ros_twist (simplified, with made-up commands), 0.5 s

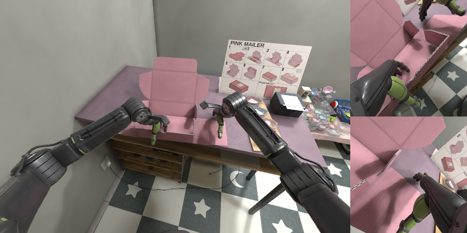R 571 -171 816, -15 0 -99, 99 -3 -15, 96, tips 15 -35 107, 21 129 107, 4 130 108, -13 131 105, -30 124 85. L 505 95 822, -14 -1 -99, -91 39 13, 94, tips 15 8 124, 21 -90 125, 3 -113 121, -13 -94 122, -27 -95 107. Base. Head 3 46. Camera 72 4 1369, 71 4 -70, 5 -100 0

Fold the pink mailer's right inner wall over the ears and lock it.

right_twist: {linear: {x: -0.066, y: 0.004, z: -0.023}, angular: {x: 0.00, y: 0.00, z: -0.07}}
right_gripper: {position: 0.096}
right_thumb: {thumb_x: -0.001, thumb_y: -0.001, thumb_z: -0.003}
right_index: {index_x: 0.000, index_y: 0.000, index_z: 0.000}
right_middle: {middle_x: 0.000, middle_y: 0.000, middle_z: 0.000}
right_ring: {ring_x: 0.000, ring_y: 0.000, ring_z: 0.000}
right_little: {little_x: 0.000, little_y: 0.000, little_z: 0.000}
left_twist: {linear: {x: 0.000, y: 0.000, z: 0.000}, angular: {x: 0.00, y: 0.00, z: 0.00}}
left_gripper: {position: 0.091}
left_thumb: {thumb_x: 0.000, thumb_y: 0.000, thumb_z: 0.000}
left_index: {index_x: 0.000, index_y: 0.000, index_z: 0.000}
left_middle: {middle_x: 0.000, middle_y: 0.000, middle_z: 0.000}
left_ring: {ring_x: 0.000, ring_y: 0.000, ring_z: 0.000}
left_little: {little_x: 0.000, little_y: 0.000, little_z: 0.000}
cmd_vel: {linear: {x: 0.000, y: 0.000}, angular: {z: 0.000}}
head: {pan: 0.00, tilt: 0.00}
